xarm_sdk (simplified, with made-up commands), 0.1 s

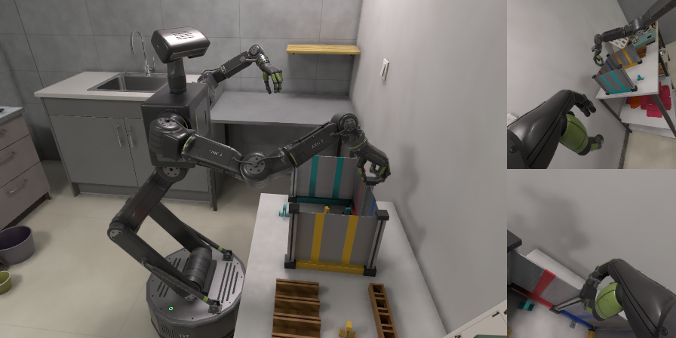R 700 -177 234, 4 -1 -100, 100 -3 4, 24, tips 15 27 124, 23 66 125, 7 66 125, -10 43 56, -22 42 51. L 339 425 337, 23 -26 -94, -60 72 -35, 44, tips 15 -17 124, 23 -76 125, 6 -76 125, -10 -40 66, -21 -39 60. Base. Camera 427 -1115 793, -10 86 -50, 99 12 0
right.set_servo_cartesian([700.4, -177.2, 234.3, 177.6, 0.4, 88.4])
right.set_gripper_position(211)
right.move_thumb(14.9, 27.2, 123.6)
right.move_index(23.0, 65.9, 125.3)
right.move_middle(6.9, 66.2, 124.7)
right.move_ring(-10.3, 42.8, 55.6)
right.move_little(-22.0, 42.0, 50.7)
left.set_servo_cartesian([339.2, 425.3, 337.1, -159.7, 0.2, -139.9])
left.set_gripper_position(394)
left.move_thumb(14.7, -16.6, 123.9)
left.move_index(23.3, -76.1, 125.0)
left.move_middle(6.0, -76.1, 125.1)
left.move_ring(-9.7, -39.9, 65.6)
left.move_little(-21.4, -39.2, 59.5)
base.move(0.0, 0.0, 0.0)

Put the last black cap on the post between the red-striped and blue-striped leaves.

right.set_servo_cartesian([701.4, -177.7, 233.7, 178.2, 0.6, 88.5])
right.move_thumb(14.9, 25.2, 123.6)
right.move_index(22.4, 68.0, 125.2)
right.move_middle(6.4, 68.3, 124.7)
right.move_ring(-9.5, 42.5, 56.4)
right.move_little(-21.3, 41.1, 51.6)
left.set_servo_cartesian([341.3, 425.3, 336.6, -159.8, 0.1, -139.8])
left.set_gripper_position(397)
left.move_thumb(14.9, -16.3, 123.9)
left.move_index(23.3, -76.1, 124.8)
left.move_middle(6.0, -76.0, 125.1)
left.move_ring(-9.8, -39.9, 65.2)
left.move_little(-21.3, -39.2, 59.6)
base.move(-0.2, -0.2, 0.0)
